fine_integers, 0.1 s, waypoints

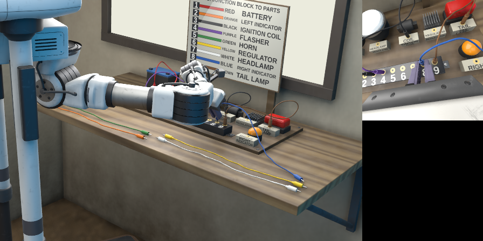R 820 91 69, 60 22 -77, 35 -94 0, 10. Base. Camera -218 -1372 727, 49 80 -36, 86 -51 5
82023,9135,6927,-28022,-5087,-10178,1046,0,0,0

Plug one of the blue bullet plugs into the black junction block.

82024,9137,6184,-28179,-4989,-9967,34,-33,15,-1
